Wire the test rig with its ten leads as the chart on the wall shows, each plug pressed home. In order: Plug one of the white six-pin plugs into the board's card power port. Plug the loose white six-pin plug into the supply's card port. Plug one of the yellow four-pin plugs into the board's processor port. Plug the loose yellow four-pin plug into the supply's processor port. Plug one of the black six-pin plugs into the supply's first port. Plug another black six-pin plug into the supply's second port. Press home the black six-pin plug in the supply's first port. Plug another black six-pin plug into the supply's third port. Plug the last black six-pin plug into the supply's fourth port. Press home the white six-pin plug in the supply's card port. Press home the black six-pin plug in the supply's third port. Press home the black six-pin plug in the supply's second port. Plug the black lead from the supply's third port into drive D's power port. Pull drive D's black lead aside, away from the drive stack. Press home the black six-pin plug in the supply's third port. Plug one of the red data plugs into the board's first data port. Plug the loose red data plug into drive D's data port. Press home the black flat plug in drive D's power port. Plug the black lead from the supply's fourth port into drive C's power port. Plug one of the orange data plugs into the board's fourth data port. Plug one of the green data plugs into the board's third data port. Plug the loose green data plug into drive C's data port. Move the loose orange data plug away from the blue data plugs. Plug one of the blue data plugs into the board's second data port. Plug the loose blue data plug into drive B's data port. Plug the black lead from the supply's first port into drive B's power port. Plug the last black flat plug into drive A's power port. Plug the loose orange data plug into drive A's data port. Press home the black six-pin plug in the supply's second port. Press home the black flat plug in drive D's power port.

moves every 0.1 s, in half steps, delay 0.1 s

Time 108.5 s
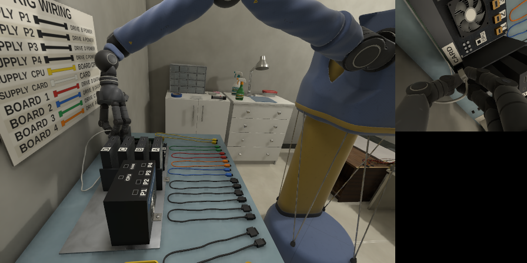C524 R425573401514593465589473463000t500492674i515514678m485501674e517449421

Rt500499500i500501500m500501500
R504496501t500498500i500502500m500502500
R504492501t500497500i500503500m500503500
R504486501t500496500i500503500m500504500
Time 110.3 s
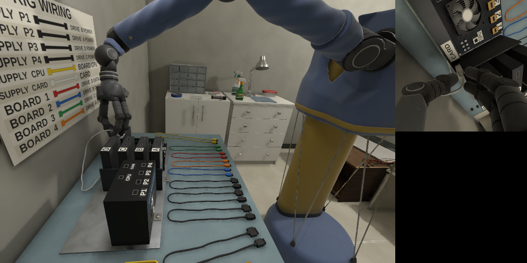C524 R426569401514593465589473463009t500484677i515515678m485515678e518445420

Rt500505500i500494500m500494500
Rt500505500i500495500m500494500
Rt500505498i500495498m500496498
Rt500506497i500493497m500496498
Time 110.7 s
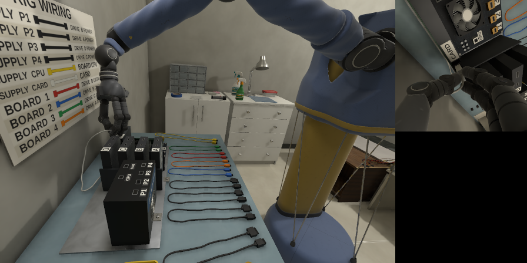C524 R426569401514593465589473463000t500490677i515510679m485509678e518445420

Rt500506497
hold
Rm500498500
hold
hold
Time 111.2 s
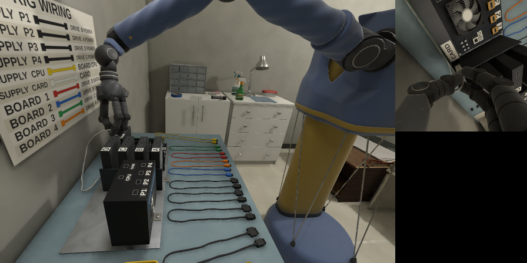C524 R426569401514593465589473463000t500491676i515510679m485506677e518445420

hold
R504500501
R503504500
R501506501
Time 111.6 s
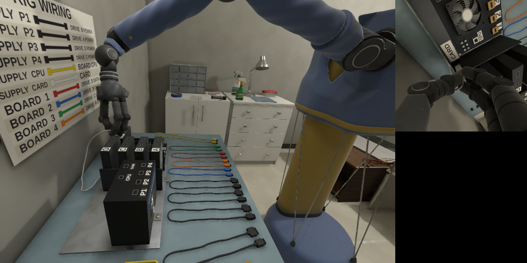C524 R426569401514593465589473463000t500491676i515510679m485505677e518445420

R501508504
R501512504
R503514503
hold
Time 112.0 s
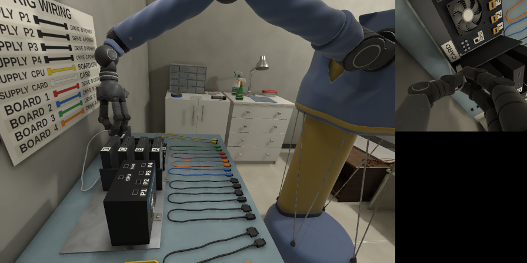C524 R425569401514593465589473463000t500492675i515511679m485505677e518447420

hold
R501514501
hold
R503510500
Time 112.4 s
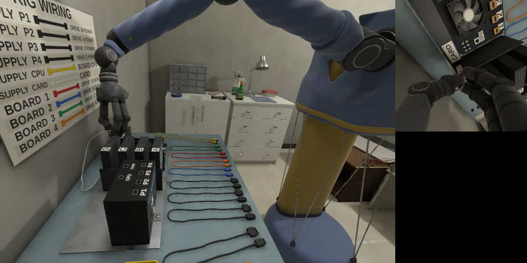C524 R425570401514593465589473463000t500493675i515512678m485505677e518448421

R503510500
hold
hold
R501504501
R501498501
